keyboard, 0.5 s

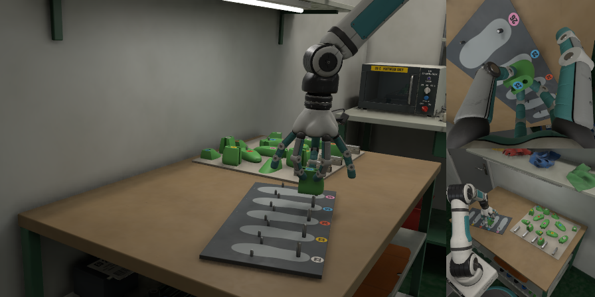R 211 291 1007, -2 100 1, -27 0 -96, 33, tips 0 -25 147, 89 -29 145, 14 19 147, -15 21 146, -89 -29 145. Base. Camera 385, 1 23 97, 100 -3 0

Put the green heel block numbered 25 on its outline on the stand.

> a1 f11 s1 x15
